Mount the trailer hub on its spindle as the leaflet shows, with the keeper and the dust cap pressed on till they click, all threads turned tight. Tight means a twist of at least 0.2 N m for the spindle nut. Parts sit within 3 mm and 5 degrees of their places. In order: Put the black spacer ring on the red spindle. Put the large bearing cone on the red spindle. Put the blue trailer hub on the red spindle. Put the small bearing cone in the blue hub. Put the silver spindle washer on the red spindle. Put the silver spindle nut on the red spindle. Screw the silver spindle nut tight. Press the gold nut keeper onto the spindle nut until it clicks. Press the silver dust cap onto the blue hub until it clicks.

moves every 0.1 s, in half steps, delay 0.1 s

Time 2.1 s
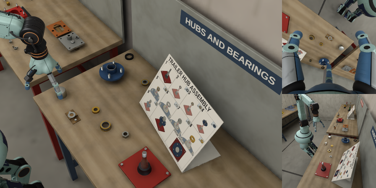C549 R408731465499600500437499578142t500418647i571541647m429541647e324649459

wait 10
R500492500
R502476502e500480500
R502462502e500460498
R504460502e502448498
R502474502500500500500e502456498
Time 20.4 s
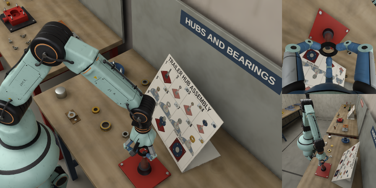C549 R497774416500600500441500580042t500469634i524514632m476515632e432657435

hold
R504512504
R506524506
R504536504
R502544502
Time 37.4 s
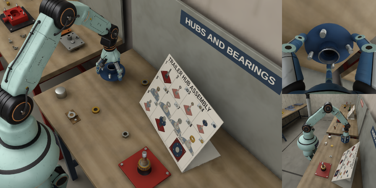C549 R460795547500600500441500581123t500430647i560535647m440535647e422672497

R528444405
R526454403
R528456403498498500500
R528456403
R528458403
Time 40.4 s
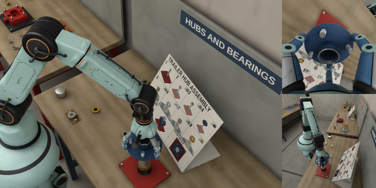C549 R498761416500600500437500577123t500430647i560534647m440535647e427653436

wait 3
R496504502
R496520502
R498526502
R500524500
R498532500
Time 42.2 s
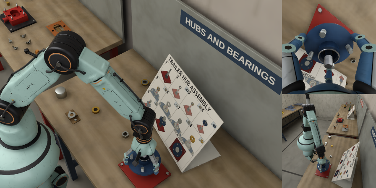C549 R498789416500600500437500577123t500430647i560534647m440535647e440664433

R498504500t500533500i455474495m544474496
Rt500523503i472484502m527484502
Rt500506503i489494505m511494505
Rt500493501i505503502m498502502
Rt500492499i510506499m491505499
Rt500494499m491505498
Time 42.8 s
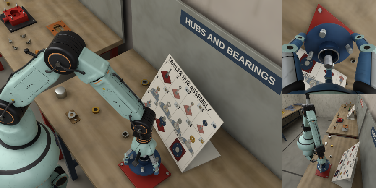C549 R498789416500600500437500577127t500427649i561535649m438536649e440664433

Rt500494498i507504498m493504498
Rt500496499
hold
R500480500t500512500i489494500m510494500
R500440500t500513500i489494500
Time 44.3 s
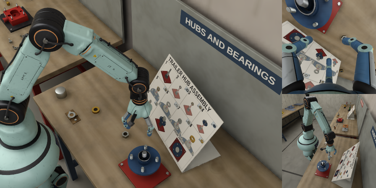C549 R494772448500600499439501579081t500445646i539523646m460523646e427654448

R472516601502502500500t500511497i496498494m505498494
R472518601502502500500t500512492i497498495m503498495
R472520599t500512489
R474522599502502500500t500505494
R478524602t500503496
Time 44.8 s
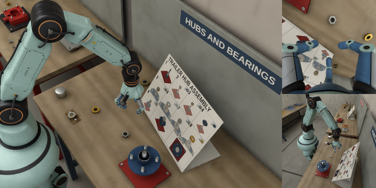C549 R486777476500600499440501580053t500463639i529517635m471517635e426654459

R480524600t500502499i498499499m502499499
R482526602502502502500t500503501i494497498m507497498
R486526600t500500499i500501500m500501500
R490528600502502500500t500500498i502501501m498501501
R496532602
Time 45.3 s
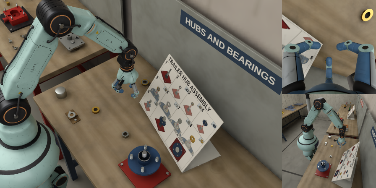C549 R481784503500600499441501581045t500467636i525515633m475515633e428660473

R504534600502502500500
R514538598
R530540591502502500500
R548542579
R561540561502502498500
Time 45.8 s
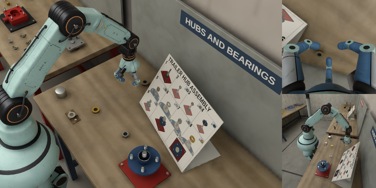C549 R484793530499600499443501582050t500467634i528516634m472516634e434674488

R567534539
R564524519
R552518507
R532510501
R514504498
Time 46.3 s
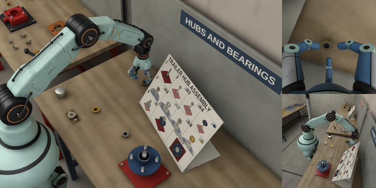C549 R500801540500600499444500583050t500467634i528516634m471516634e443692495

hold
hold
hold
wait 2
R502500500
hold
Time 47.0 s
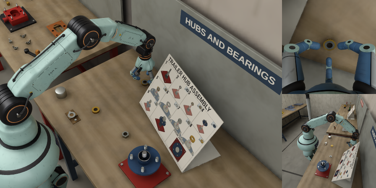C549 R502802540500600500444500583050t500467634i528516634m471516634e444693494

hold
hold
R496518502
R494534502
R496538502
R498530500
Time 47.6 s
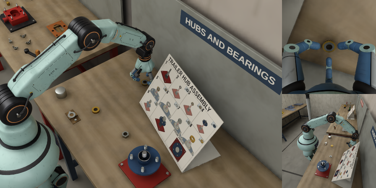C549 R501806540500600500444500583050t500467634i528516634m471516634e444695495

R500522500
R500514500
R500506500
hold
hold
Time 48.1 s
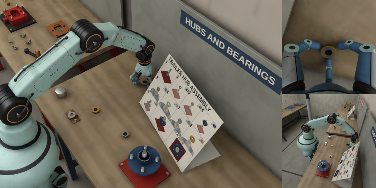C549 R501811540500600500444500583050t500467634i528516634m471516634e445698496

R500500500t500505499i496498499m504498499
hold
Rt500504499
Ri495497499m505497499
Ri495497499m505497499
Rt500506500i495497500m505497500
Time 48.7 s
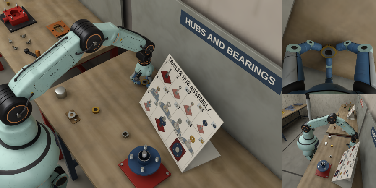C549 R501811540500600500444500583039t500472633i523513633m476514633e445698496

Rt500502499i499500499m501500499
Rt500504498i496498497m504498497
Rt500505497i492495495m508495495
Rt500507496i490494494m510494494
R496494500i491495495m509494495
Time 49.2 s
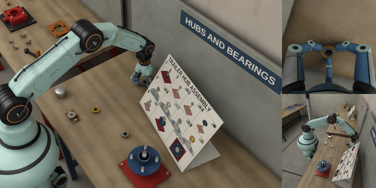C549 R501811540500600500444500583034t500474632i521512632m479513632e445698496

R490482500t500506497m508495496
R468472493
R438468483
R423462464
R427458443
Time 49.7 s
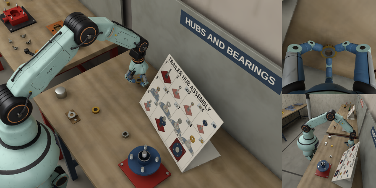C549 R492805538501600500444500583034t500474632i521512632m479512632e441689495

R444454423
R464454407
R482456402
R496458398
R506458396
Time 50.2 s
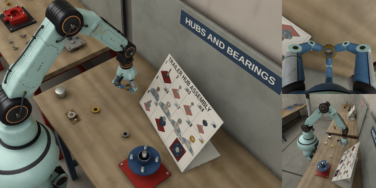C549 R480793515501600501444500583033t500474632i521512632m479512632e432668482

R512460396
R516462394
R520464396
R524464394
R526466397
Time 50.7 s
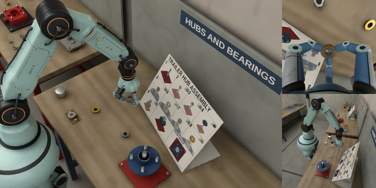C549 R484782487500600501444500583033t500474632i521512632m479512632e428658466

R528468397
R528468397
R530466397498502500500
R530470399
R532470397
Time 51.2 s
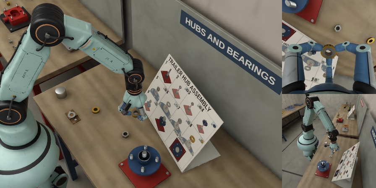C549 R491774458500600501444499583033t500474632i521512632m479512632e426653453

R534470397
R530472399
R528472397
R524474402
R518478408498500500500
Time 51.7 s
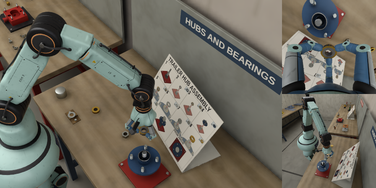C549 R499766430500600501444499583033t500474632i521512632m479512632e428654442

R505484430
R491490452
R487496474
hold
R498500498
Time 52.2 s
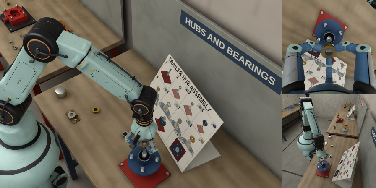C549 R498763416500600501444500583033t500474632i521512632m479512632e428654436

hold
hold
R500520502
R502542502
R502550502
R500548500
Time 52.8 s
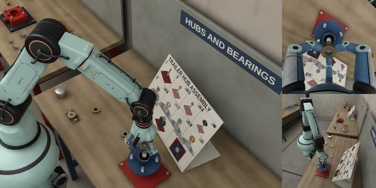C549 R498767416500600500444500583033t500474632i521512632m479512632e430655435

R498538500
R498526500
R500520500
R500518500
R500518500
